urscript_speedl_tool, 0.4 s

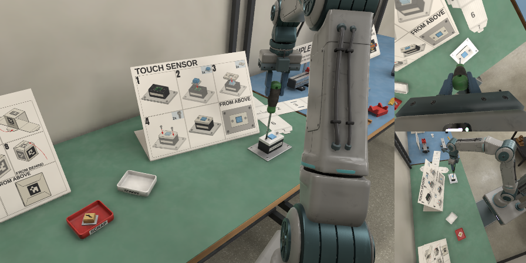R 240 409 865, 0 100 -2, 100 0 3, 31. Base. Camera 636, 1 54 84, 100 -2 0

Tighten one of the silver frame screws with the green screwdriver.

speedl(in_tool([-0.001, -0.001, 0.001, 0.05, 0.00, 2.10]), a=5)
rq_move(196)
set_base([0.000, 0.000, 0.000])
